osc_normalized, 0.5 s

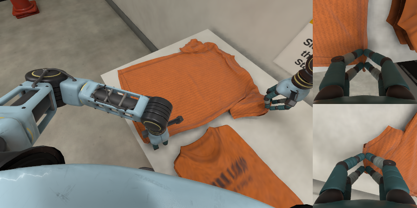R 490 -383 901, 0 0 -100, 40 92 0, 0, tips 18 -6 132, 19 8 132, -19 8 132, -19 -7 132. L 271 42 855, 0 0 -100, -83 -56 0, 0, tips 18 4 132, 19 -11 131, -19 -9 131, -19 6 132. Base. Head 12 60. Camera 118 12 1399, 48 10 -87, 20 -98 0

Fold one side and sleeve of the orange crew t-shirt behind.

[0.248, 0.157, 0.205, -0.010, 0.004, -0.470, 1.00, 0.000, 0.000, 0.000, 0.000, 0.000, 0.000, 0.000, 0.000, 0.000, 0.000, 0.000, 0.000, 0.068, 0.053, 0.094, 0.000, 0.000, 0.000, 1.00, 0.000, 0.000, 0.000, 0.000, 0.000, 0.000, 0.000, 0.000, 0.000, 0.000, 0.000, 0.000, 0.000, 0.000, 0.000, 0.000, 0.000]
